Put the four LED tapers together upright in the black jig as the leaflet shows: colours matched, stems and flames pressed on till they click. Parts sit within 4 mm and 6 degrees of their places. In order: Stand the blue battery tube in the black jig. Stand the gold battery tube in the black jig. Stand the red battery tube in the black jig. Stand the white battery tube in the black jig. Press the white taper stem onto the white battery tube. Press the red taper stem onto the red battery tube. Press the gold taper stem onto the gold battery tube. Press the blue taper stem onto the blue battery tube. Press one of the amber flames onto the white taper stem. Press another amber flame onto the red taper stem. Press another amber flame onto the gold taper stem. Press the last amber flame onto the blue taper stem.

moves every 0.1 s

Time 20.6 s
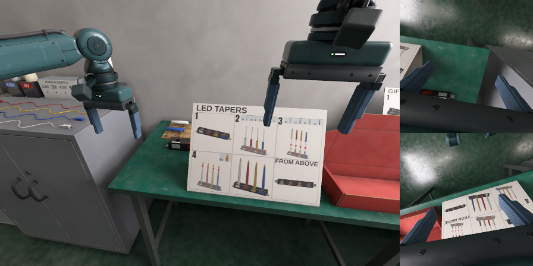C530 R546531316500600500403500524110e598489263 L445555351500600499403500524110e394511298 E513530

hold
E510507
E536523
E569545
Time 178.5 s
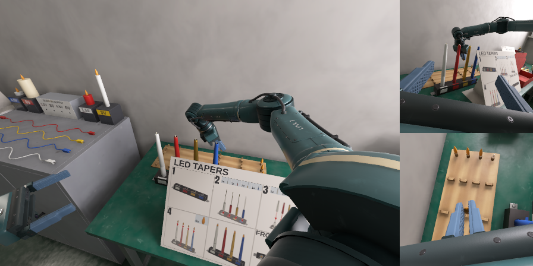C534 R526614396557582502512495401010e550545347 L420584320581492558558504419110e379552223 E461534

R453472509500484502500
R454471506500484500500
R455470503501483499500
R455468500502483498500
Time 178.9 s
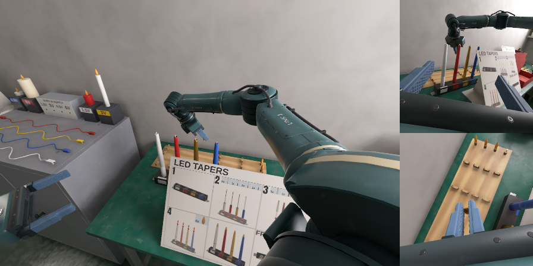C534 R507602398555582516535495407010e539540348 L420584320581492558558504419110e380552223 E461534

R457468497503482496500
R458469494504482495500
R459471492505483495500
R459473489506484495500
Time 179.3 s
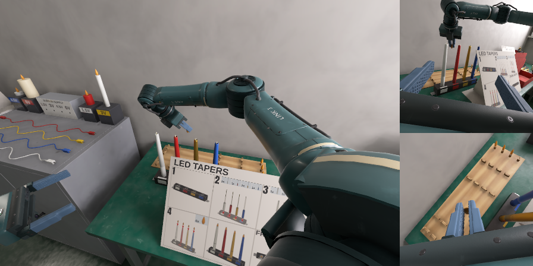C534 R489589396554577535557497418010e529534347 L420584320581492558558504419110e379552223 E461534

R459475485506485495500
R459477479505488496500
R458480475504492497500e469484488
R462484474503496498500e468480485
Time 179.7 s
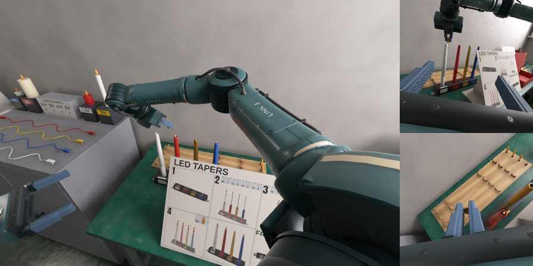C534 R471579387551571548569499428010e517529343 L420584320581492558558504419110e379551223 E461534

R469487476502498499500e471481485
R479492483e481489489
R487496489
R494498495
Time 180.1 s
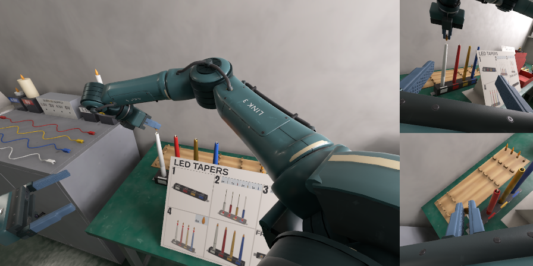C534 R463576380551570550570500429010e508523339 L420584320581492558558504419110e379551222 E461534

hold
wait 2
R500502500500500501500
R500503500501500502500
R501503500501500502500
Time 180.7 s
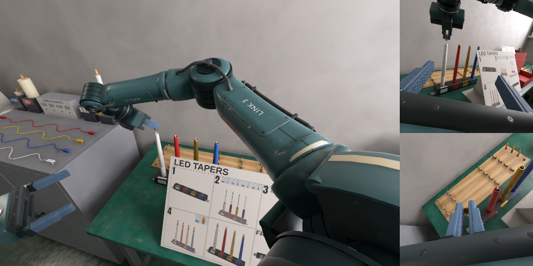C534 R463577380550571550570501429010e508524339 L420584320581492558558504419110e379551223 E461534

R501503500501500502500
R500505500500500502500
R500507500500500502500
R500506500
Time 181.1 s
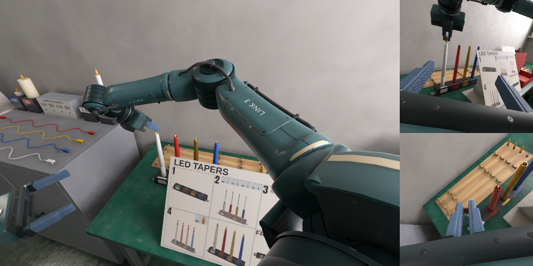C534 R463579380548572551570503429010e510524340 L420584320581492558558504419110e379551223 E461534

R500505500
hold
hold
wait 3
R500502500
